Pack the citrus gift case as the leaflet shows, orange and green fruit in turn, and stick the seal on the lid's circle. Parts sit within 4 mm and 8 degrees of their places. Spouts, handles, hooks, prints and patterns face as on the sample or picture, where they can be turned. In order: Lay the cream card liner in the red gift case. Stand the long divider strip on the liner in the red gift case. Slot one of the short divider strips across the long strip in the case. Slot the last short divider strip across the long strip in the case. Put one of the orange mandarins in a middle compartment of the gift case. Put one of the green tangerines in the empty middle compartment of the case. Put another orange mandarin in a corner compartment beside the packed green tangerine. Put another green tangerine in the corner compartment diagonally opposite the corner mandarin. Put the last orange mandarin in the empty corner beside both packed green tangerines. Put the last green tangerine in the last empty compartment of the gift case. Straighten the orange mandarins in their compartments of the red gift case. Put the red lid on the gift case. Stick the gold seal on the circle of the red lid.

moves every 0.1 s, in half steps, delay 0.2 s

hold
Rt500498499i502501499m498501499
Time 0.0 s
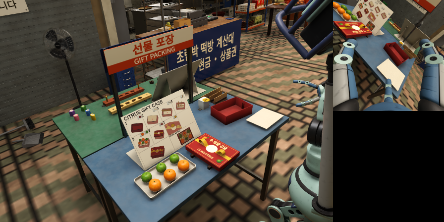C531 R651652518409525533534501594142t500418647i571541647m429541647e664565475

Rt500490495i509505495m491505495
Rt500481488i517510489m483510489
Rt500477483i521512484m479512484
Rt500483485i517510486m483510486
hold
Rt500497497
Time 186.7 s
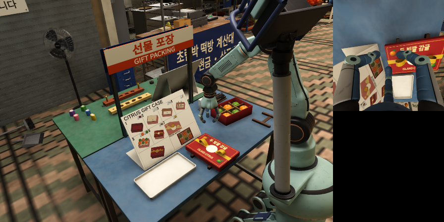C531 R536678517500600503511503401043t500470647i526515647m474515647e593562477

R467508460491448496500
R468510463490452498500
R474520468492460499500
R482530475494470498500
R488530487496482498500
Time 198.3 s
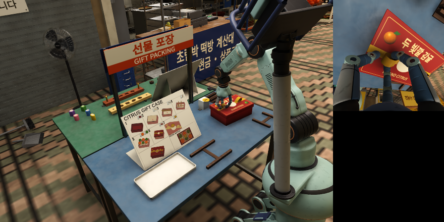C531 R569692574508599510583488554027t500470647i517506649m484504648e592576505

R499510497
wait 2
Ri492499497m508499497
Ri500499500m500499500
Rt500498500i502501500m498501500
Rt500495500i503502500m497502500
Rt500493500i507506498m492507498
Rt500492501i508508497m491509498
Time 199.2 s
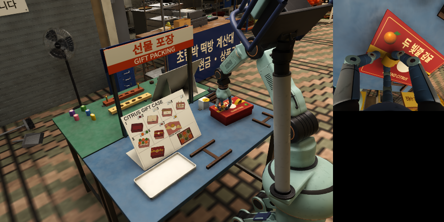C531 R569693573507599510583488554030t500470646i519506650m482505649e592577505

Rt500492501i505506498m495507499
Rt500492502i501503499
R500504500t500492502m501501500
hold
Ri499500500
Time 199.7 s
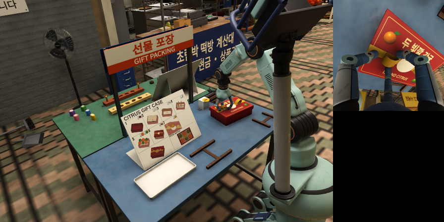C531 R569693573507599510583488554045t500465646i525514647m476514647e592576506

Rt500493502
hold
Rt500492502i499500500
hold
Rt500493501
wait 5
Rt500497502
hold
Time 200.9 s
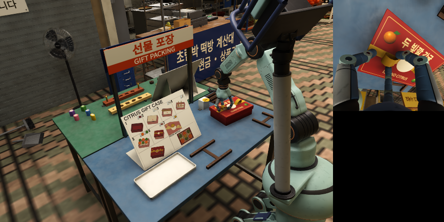C531 R569693573507599510583489555046t500461647i523514647m476514647e592576505

Rt500498501
hold
Rt500499500
hold
hold
Rt500500501
hold
hold
Rt500501500
hold
hold
Rt500501500
hold
Rt500502500
hold
hold
Rt500502500
hold
Rt500503500
hold
hold
hold
Rt500501500
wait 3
Rt500499500
hold
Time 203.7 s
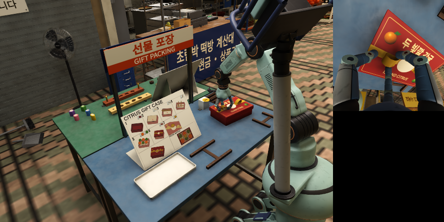C531 R569693573507599510583489554044t500464646i523514647m476514647e592576505

hold
R502494501
R502474501t500499501
R500452500t500501501
R501436498t500504500
R500440500t500507500
R500456500t500508500
R500476500t500506500
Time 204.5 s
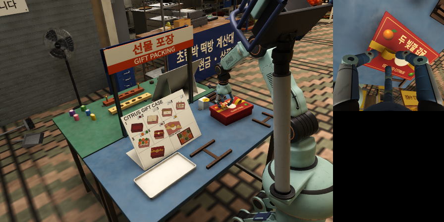C531 R569682573507599510583488554043t500466647i523514647m476514647e594572500

R500490500
hold
R500500500
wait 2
R494502508505492504500t500503499i497498499m503498499
R491504518509484510500t500506498i492495497m508496497
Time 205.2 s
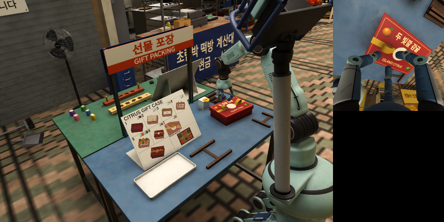C531 R569677573508599510583488554038t500473647i523514647m476514647e595571499

R487508525515476515500t500502499i497498499m503499499
R483510532522470520500t500505499i494497498m506497498
R476512538528466522500t500499501i500500501m500500501
R478512538530464521500t500504499i495497498m505497498
R481510535529468518500t500498501i503502502m498501502
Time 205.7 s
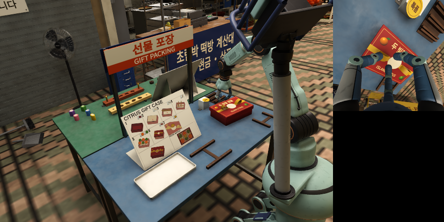C531 R565679580491597524572490569025t500479645i517510645m482510645e597570498

R483508532526474515500
R485508526522478509500
R489508521520482508500
R490506520518484508500
R491506518515486506500
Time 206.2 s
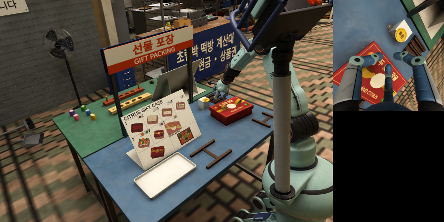C531 R560681589470586541554480582029t500477646i519511647m481511647e598571501

R489506515515488506500
R489508515515490506500
R490512513515490506500
R491516511515492506500
R493520512516494509500
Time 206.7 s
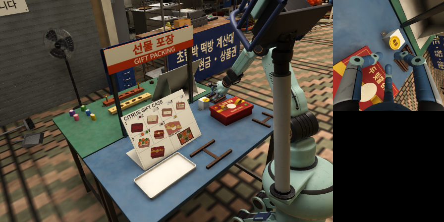C531 R557684594460577549546470584029t500477646i520512647m481511647e598574505

R494526510516496509500
R495526507512496507500
R498522506510498506500
R500510504
hold
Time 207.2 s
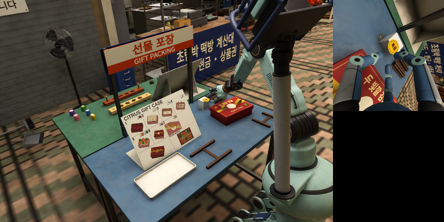C531 R555689596453569556545464582029t500477646i520512647m481511647e597579510

hold
hold
hold
R494508508
R488518519
R484520524
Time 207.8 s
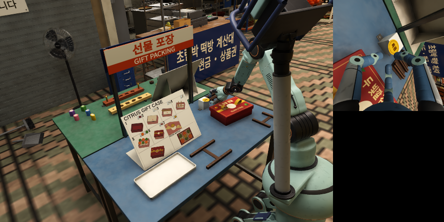C531 R554691598453567557545463581029t500477646i520512647m481511647e596580512

R484520524
R485514520
R487510516
R490508513
R491506511
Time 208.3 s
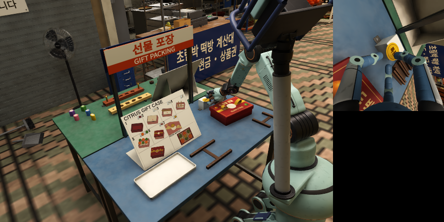C531 R550695603453567557545463581029t500477646i520512647m481511647e594585516

R495504507
hold
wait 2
R500502500t500505500i495497500m505497500
R500504500
Rt500505500i495497500m505497500
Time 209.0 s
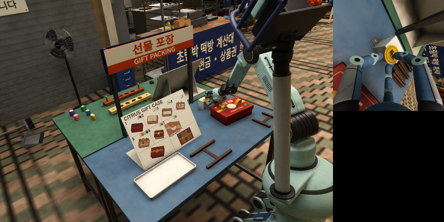C531 R549697605453567557545463581027t500478646i519511647m481511647e593586518

Rt500505500i495497499m505497499
Rt500505500i495497500m505497500
Rt500505500i495497500m505497500
Rt500505500i496497500m504497500
Rt500505500i495497500m505497500
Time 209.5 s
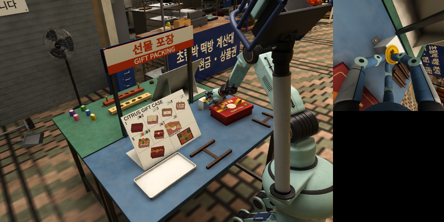C531 R549697605453567557545463581011t500486646i512507647m489507647e593587518

Rt500505500i499500500m505497500
Rt500506499i500500499m506497499
Rt500507499m501500499
Rt500504498i493495497m505498497
Rt500507496i488492495m510495494
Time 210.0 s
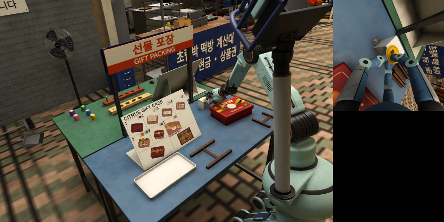C531 R549697604452567557545463581004t500490648i511507647m493503648e593587518

Rt500511493i484490491m515492490
R501500503m515492490
R502492501
R505480498i485491491
R507460494
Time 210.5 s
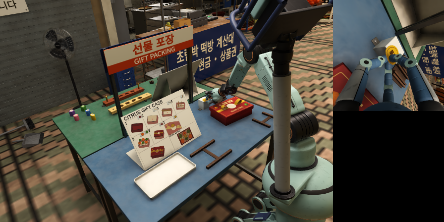C531 R549696605452567557545463581000t500492646i508505647m495503646e593586517

R512438487499500497500m514493491
R522416479499502497500i486493491
R534416464496504498500
R548452463494506498500
R564474461495508496500
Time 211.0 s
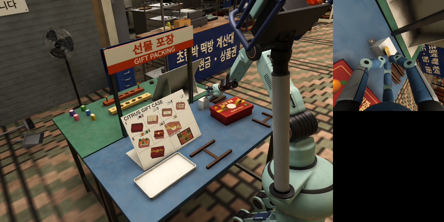C531 R552683602454569557546463581000t500492646i506504646m493501647e597577508

R577484454495510496500
R585488446495510496500
R583492445495510496500
R579498450494510498500
R561518462494508498500
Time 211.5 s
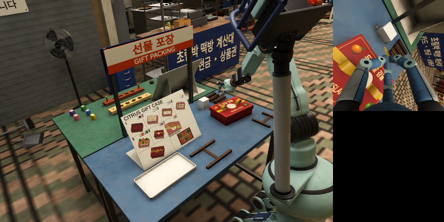C531 R572677590461572557551465579000t500492646i506504646m493501647e605567495

R539536475497506497500
R518540488
R506530496
R503518499
hold
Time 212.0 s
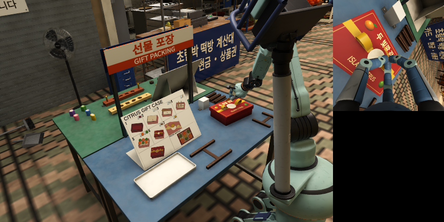C531 R584683582465574557555466577000t500492646i506504646m493501647e606567496

hold
hold
hold
R501512498
R502524494496500498500
R502526494489500495500
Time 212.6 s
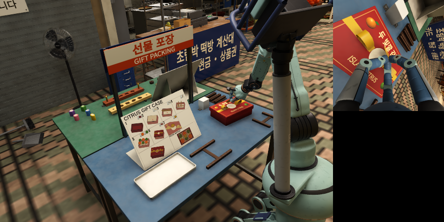C531 R584685582466574557555466577000t500492646i506504646m493501647e606567497

R502520494484500491500
R502512494482500491500
R502506496483500489500
R501502498485500489500
R502502501486502492500
